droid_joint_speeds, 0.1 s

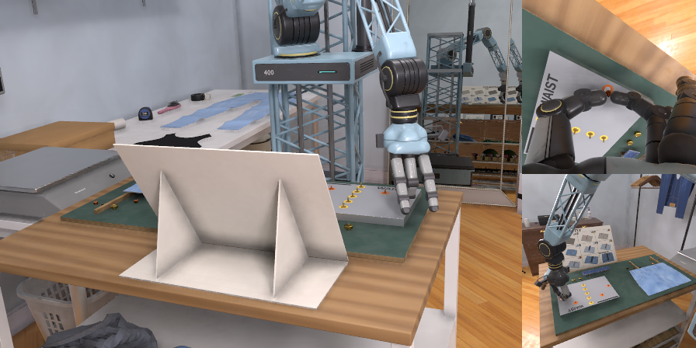R joints -40 56 1 88 -2 33 15, 643 496 48, 6 3 -100, 89 46 6, 5, tips 0 -16 158, 30 115 165, 0 12 160, -30 114 166. Torso joints 580. Base. Camera 1952 776 520, -86 -43 -29, -43 90 -7

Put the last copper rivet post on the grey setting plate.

[0.01, 0.03, 0.00, -0.01, 0.00, -0.02, -0.01, 0.99, 0.000, 0.000, 0.000, 0.000, 0.000, 0.000, 0.000, 0.000, 0.000, 0.000, 0.000, 0.000, 0.000, 0.000, 0.000, 0.00]
